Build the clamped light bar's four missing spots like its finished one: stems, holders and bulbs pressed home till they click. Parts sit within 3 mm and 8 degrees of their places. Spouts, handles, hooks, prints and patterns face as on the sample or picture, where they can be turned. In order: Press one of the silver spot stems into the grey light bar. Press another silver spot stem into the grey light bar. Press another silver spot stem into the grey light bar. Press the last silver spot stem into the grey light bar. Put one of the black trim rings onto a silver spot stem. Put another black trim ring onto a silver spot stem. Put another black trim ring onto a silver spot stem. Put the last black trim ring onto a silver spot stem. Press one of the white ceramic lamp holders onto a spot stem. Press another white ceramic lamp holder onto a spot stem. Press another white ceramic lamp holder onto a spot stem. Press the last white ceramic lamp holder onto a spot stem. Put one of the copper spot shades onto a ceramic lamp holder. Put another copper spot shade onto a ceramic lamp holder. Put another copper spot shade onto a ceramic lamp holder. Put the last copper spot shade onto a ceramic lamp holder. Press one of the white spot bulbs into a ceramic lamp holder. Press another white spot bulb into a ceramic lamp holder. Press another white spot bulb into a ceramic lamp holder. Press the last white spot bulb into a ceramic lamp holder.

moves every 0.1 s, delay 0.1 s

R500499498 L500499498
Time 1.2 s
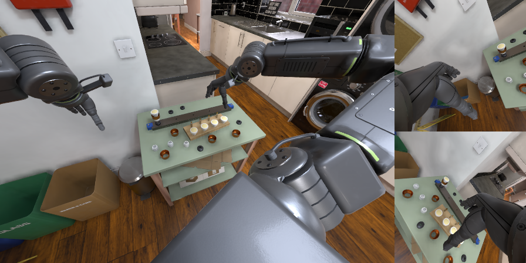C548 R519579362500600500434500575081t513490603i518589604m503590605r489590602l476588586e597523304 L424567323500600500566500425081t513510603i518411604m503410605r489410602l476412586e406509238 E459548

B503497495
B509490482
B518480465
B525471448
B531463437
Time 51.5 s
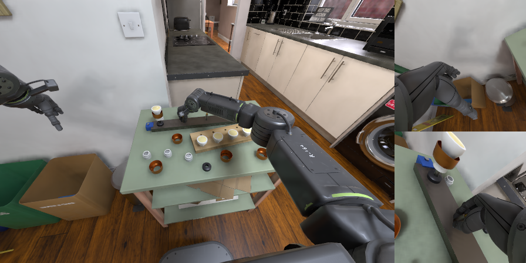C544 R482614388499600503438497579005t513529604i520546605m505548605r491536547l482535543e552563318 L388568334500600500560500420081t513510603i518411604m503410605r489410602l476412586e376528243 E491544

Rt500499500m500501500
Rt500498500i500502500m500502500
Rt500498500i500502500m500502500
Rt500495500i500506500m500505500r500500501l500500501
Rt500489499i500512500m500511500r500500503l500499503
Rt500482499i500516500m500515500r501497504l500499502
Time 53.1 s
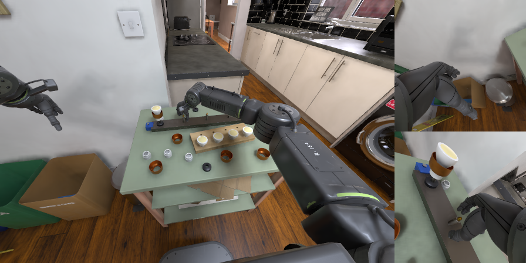C544 R483606387499600503438497578048t512509604i520569605m505569605r492534556l482534549e554560318 L388568333500600500560500420081t513510603i518411604m503410605r489410602l476412586e376528242 E491544

R525485443499488499500l501499501
R527491437499486499500
R528496436498486500500
R528499436498485500500
R528501435498485500500e546500481
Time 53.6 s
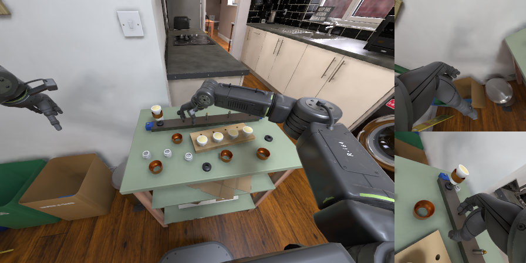C544 R491599367499600503426497568048t512509604i520569605m505569605r492534556l482533550e575555315 L388567333500600500560500420081t513510603i518411604m503410605r489410602l476412586e376528242 E491544

R527503435498485499500e544499479
R527505435498486499500e540499478
R527507436498486499500
R527510436498486499500
R526515439498486500500
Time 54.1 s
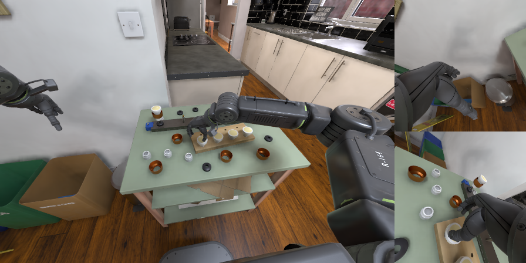C544 R501601341499600502415499552048t512509604i520569605m505569605r492534556l482533550e593555306 L388568333500600500560500420081t513510603i518411604m503410605r489410602l476412586e376528243 E491544

R522520448499488500500
R517524460499490500500
R510525475
R505523487
R502516495
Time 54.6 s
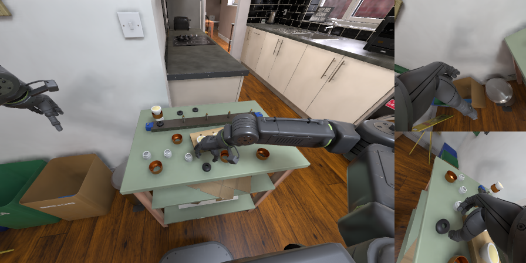C544 R509608322499600501408499538048t512509604i520569605m505569605r492534556l482533550e604559297 L388568334500600500560500420081t513510603i518411604m503410605r489410602l476412586e375528243 E491544

hold
hold
hold
R500501499t500501500
R500509499t500503500i500499500m500499500
